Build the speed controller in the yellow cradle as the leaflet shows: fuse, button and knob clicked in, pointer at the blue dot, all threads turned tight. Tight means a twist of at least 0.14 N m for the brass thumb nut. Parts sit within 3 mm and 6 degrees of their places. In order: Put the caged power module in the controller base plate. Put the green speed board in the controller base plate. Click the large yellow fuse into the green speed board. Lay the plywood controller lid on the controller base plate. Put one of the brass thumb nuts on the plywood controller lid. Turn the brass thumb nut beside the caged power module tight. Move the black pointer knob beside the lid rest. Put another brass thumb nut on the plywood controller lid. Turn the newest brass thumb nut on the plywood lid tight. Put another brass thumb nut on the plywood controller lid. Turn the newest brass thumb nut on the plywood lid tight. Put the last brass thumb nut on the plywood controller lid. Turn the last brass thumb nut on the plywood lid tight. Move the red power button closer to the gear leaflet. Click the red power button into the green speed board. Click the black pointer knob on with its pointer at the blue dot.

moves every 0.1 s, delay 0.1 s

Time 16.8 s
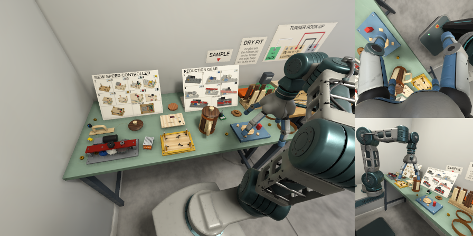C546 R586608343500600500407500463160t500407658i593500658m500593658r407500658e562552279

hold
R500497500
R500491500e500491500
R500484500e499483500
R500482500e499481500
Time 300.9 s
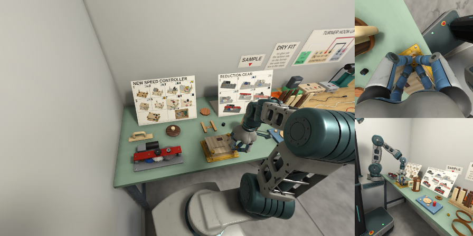C546 R577657348500600500408500460015t500483657i517500657m500517657r483500658e566552289

R500500499500542500500t500506498i490500495m500490495r510500495
R500500500500552500500t500506498r511500495
R500500500500553500500t500507497i489500494m500489494r512500494
R500501500500553500500
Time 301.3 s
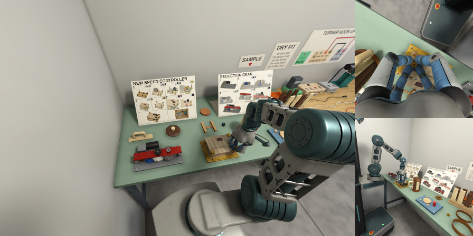C546 R577657348500600500402500518015t500483657i517500657m500517657r483500657e566553288

R500501500500553500500
R500500500500553500500i489500495
R500500500500554500500
R500500500500554500500e501500500
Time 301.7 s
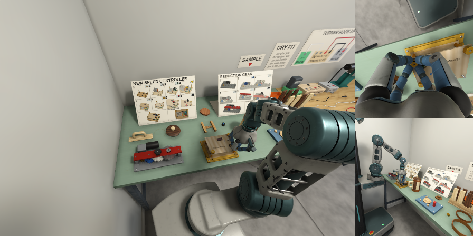C546 R577657348500600500443500582015t500483657i517500657m500517657r484500657e565552289

R499500501500553500500
R499500500500553500500
R500500501500553500500
R500500501500553500500
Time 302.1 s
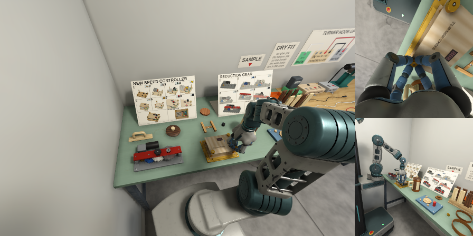C546 R577657348501600500518500598015t500483657i517500657m500517657r483500657e565552289

R500500500501554500500
R500500500501554500500
R500500500500553500500e500500500
R500500500500553500500
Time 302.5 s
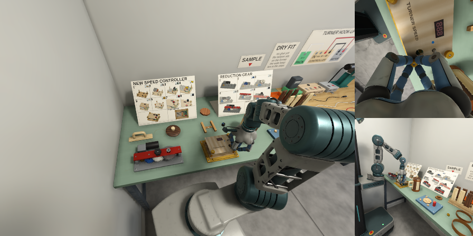C546 R577657348500600500582500557015t500483657i517500657m500517657r483500657e563552289

R500500500500553500500
R500500500500554500500
R500500500500554500500
R500500500501553500500
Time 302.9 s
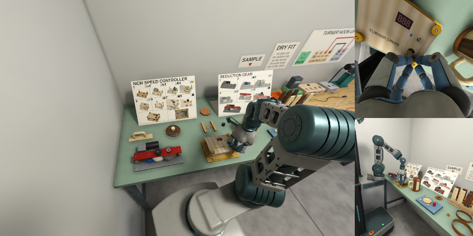C546 R577657348500600500598500482015t500483657i517500657m500517657r483500657e563552290

R500500500500553500500
R500500500500553500500e497500501
R500500500500553500500
R500500500500553500500
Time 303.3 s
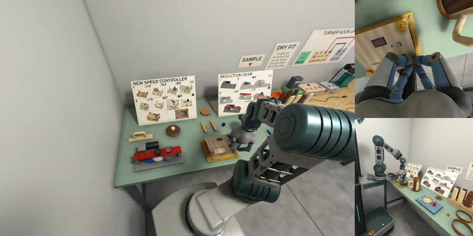C546 R577657348500600500557500418015t500483657i517500657m500517657r483500657e561552290

R500500500500550500500
R500500500500532499500
R500500500500512499500
hold
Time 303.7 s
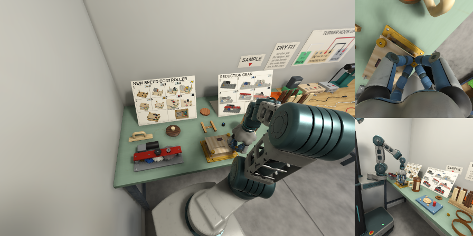C546 R577657348500600500503500400015t500483657i517500657m500517657r484500657e558552291

hold
Rt500505498i491500496m500491496r510500495
Rt500502500i497500499m500497499r503500499
Rt500499500i501500500m500501500r499500500
Rt500497500i503500500m500503500r497500500
Rt500495500i505500500m500505500r495500500
Rt500494500i506500500m500506500r493500500
Ri504500500m500504500r495500500
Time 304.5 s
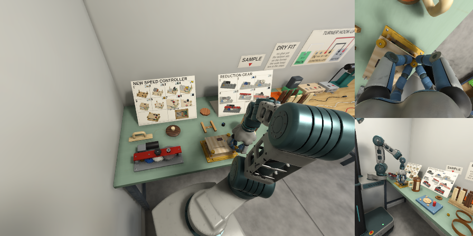C546 R577657348500600500503500400021t500480657i520500657m500520657r481500657e558552291

Rt500498500r496500500
R500500500500497500500r497500500
R500499500500478500500r499500500e507500498
R500499500500458500500
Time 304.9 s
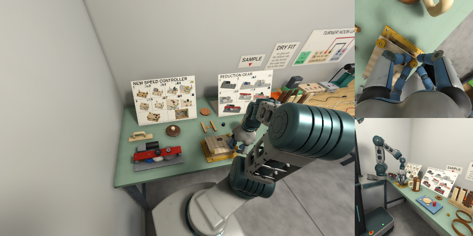C546 R577657348500600500505500400029t500476657i524500657m500524657r475500657e558552291

R500499499500448500500r501500500
R499500500500447500500
R500500501500447500500
R501500500500446500500
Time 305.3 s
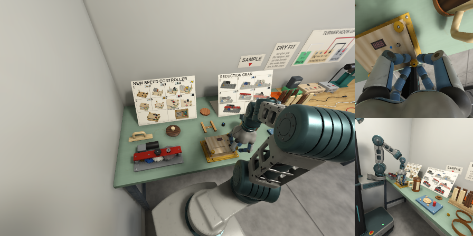C546 R577657348501600500567500426029t500476657i524500657m500524657r475500657e561552290

R500500500499446500500
R499500500499447500500
R500500500500447500500
R500500500500446501500
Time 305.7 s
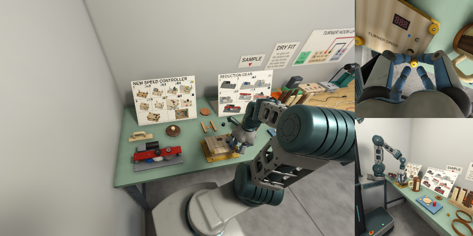C546 R577657348501600500600499495029t500476657i524500657m500524657r476500657e562552290

R500500500500446500500e507501498
R500500500500447500500
R500500499500447500500
R500500500500446500500
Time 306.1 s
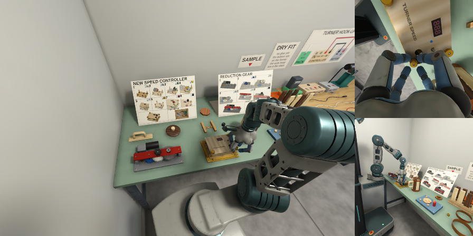C546 R577657348500600500574500567029t500476657i524500657m500524657r476500657e564552289

R500500501500446500500
R500500500500447500500
R500500500500447500500
R500499500500446500500
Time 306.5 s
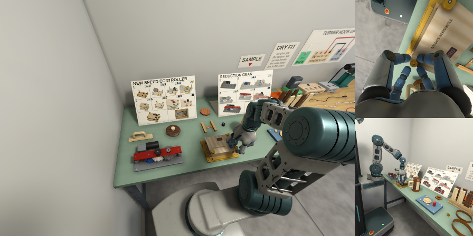C546 R577657348500600500504500600029t500476657i524500657m500524657r476500657e565552289

R500499500500446499500
R500500500500447499500
R500501500499447500500
R500500500499446500500
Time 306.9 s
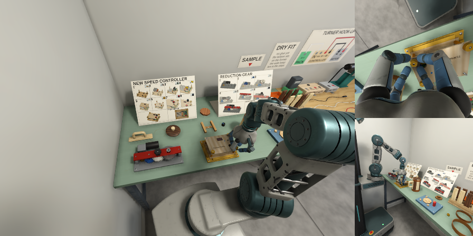C546 R577657348500600501432500574029t500476657i524500657m500524657r476500657e565552288

R500500500500446500500
R500500500500447500500
R500500500500447500500
R500500500500450500500
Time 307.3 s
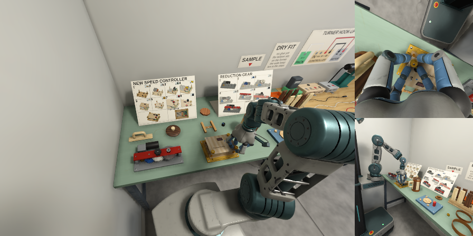C546 R577657348500600500400500504029t500476657i524500657m500524657r476500657e566552289

R499500499500468500500
hold
R500500500
R501500500500500500500
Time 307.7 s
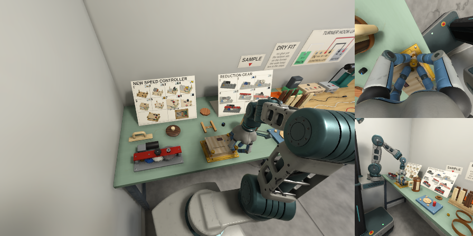C546 R577657348500600500410500457029t500476657i524500657m500524657r476500657e566552289

hold
R500500500
Rt500504500i495500500m500496500r505500500
hold
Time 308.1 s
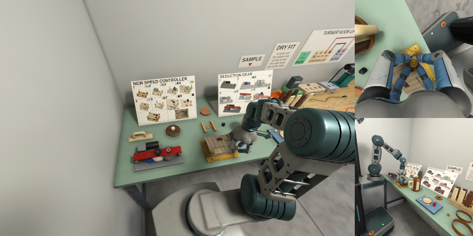C546 R577657348500600500410500457029t500476657i524500657m500524657r476500657e566552289

Rt500505500m500496500r505500500
Rt500505500i495500500m500496500r505500500
Rt500505500i495500500m500496500r505500500
Rt500499500i495500500m500496500r505500500
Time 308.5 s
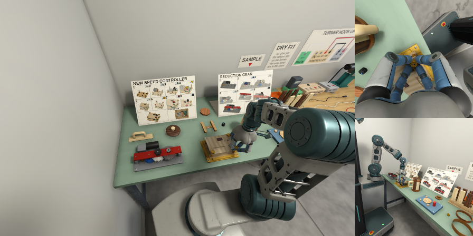C546 R577657348500600500410500457018t500482658i519500658m500519657r481500658e566552289

Rt500501499i498500499m500499499r502500499
Rt500505497i494500496m500495497r507500496
R500500500t500509496i489500494m500491495r511500494
Rt500509496i487500493m500489494r513500493
R500499500500504500500m500489495
R500500500501522500500
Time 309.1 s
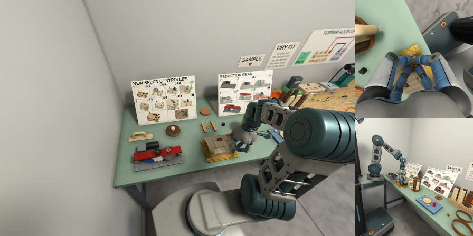C546 R577657348500600500410500457015t500483657i517500657m500518657r483500657e566552289

R500500500501542500500t500507497e502501498
R499500500500551500500
R500500500500553500500
R500500501500554500500
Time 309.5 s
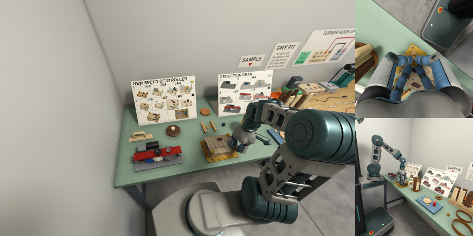C546 R577657348500600500400500506015t500483657i517500657m500517657r483500657e566553289

R500500500500554500500
R500500500500553500500
R500500500500553500500
R500500500500554500500
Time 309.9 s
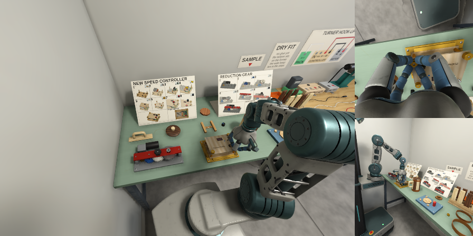C546 R577657348500600500434500575015t500483657i517500657m500517657r483500657e565552289

R500500500500554500500
R500500500500554500500e501501500
R500500500500553501500
R500500500500553501500
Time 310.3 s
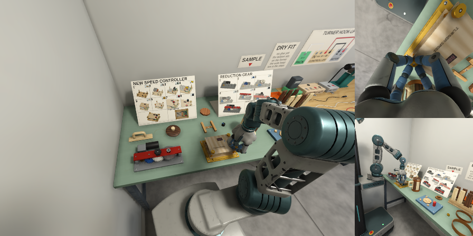C546 R577657348501600500507500600015t500483657i517500657m500517657r483500657e565552289

R500500501500554500500
R500500500500554500500
R500500500500554500500
R500500500500553500500
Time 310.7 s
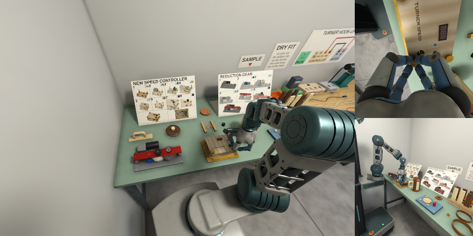C546 R577657348500600500575500566015t500483657i517500657m500517657r483500657e564552290

R500500500500553500500
R500500500500554500500e499500500
R500500500500554499500
R500500500500553499500
